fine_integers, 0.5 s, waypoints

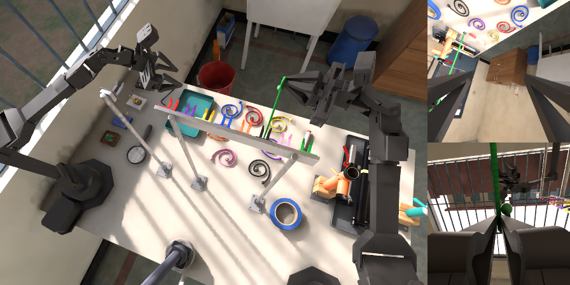R 464 -113 489, 0 100 -3, -100 0 1, 4. L 460 192 359, 46 -65 -61, 73 66 -15, 66. Camera 110 -123 910, 33 20 -92, 43 -90 -5
46350,-11282,48863,-12204,12375,12021,389,46024,19249,35908,8529,21330,-6182,6600

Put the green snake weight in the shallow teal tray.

48558,-4149,45848,-11141,13119,10615,25,47147,10916,38168,10106,17632,-7434,6600
